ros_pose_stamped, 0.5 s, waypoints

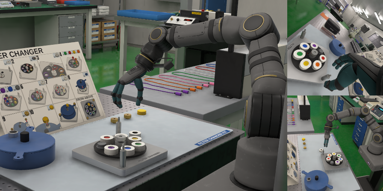R 528 -62 145, 0 0 -100, 47 88 0, 46, tips 13 10 104, 20 69 105, 5 69 105. Base. Camera -357 995 537, 60 -76 -26, -78 -63 4
pose: {position: {x: 0.5281, y: -0.0620, z: 0.1447}, orientation: {x: -0.243, y: -0.970, z: 0.002, w: 0.001}}
gripper: {position: 0.0461}
thumb: {thumb_x: 0.0126, thumb_y: 0.0100, thumb_z: 0.1044}
index: {index_x: 0.0201, index_y: 0.0687, index_z: 0.1055}
middle: {middle_x: 0.0052, middle_y: 0.0688, middle_z: 0.1053}
base: {forward: 0.0000, left: 0.0000, turn_left: 0.000}

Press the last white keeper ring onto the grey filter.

pose: {position: {x: 0.5562, y: -0.1294, z: 0.0767}, orientation: {x: -0.324, y: -0.946, z: 0.001, w: 0.000}}
gripper: {position: 0.0460}
thumb: {thumb_x: 0.0127, thumb_y: 0.0101, thumb_z: 0.1045}
index: {index_x: 0.0201, index_y: 0.0689, index_z: 0.1055}
middle: {middle_x: 0.0052, middle_y: 0.0681, middle_z: 0.1053}
base: {forward: 0.0000, left: 0.0001, turn_left: 0.000}
